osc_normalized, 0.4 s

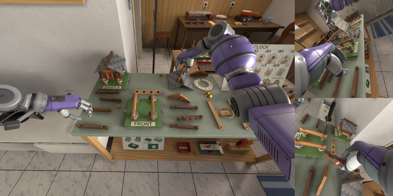R 649 -184 208, 0 0 -100, 48 87 0, 11, tips 15 34 125, 24 60 125, 6 60 125, -11 43 56. L 407 273 152, 8 -18 -98, -47 86 -20, 28, tips 15 -25 124, 24 -69 125, 6 -68 125, -10 -40 66. Base. Head 0 48. Camera 149 0 552, 67 0 -74, 0 -100 0

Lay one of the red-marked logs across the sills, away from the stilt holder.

[-0.270, 0.318, -0.119, 0.015, -0.017, -0.428, 1.00, 0.000, 0.000, 0.000, 0.000, 0.000, 0.000, 0.000, 0.000, 0.000, 0.000, 0.000, 0.000, 0.201, 0.047, -0.098, 0.046, 0.076, 0.412, 0.41, 0.000, 0.000, 0.000, 0.000, 0.000, 0.000, 0.000, 0.000, 0.000, 0.000, 0.000, 0.000, -0.001, 0.002, 0.001, 0.000, 0.000]
